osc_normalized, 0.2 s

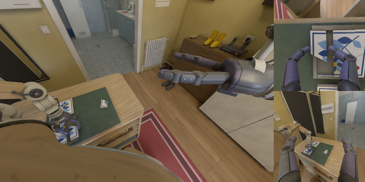R 278 49 534, 11 99 -8, 97 -12 -20, 126, tips 0 -74 146, 0 74 147. L 98 499 42, -15 -26 -95, -80 60 -4, 51, tips 0 34 146, 0 -34 146. Base. Camera 70 60 649, 61 23 -75, 38 -92 2

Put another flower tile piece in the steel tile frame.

[0.002, 0.000, 0.000, 0.000, 0.000, 0.000, -1.00, 0.000, 0.000, 0.000, 0.000, 0.000, 0.000, 0.029, 0.027, 0.010, 0.084, 0.091, -0.004, 0.19, 0.000, 0.000, 0.000, 0.000, 0.000, 0.000, 0.000, 0.000, 0.000]
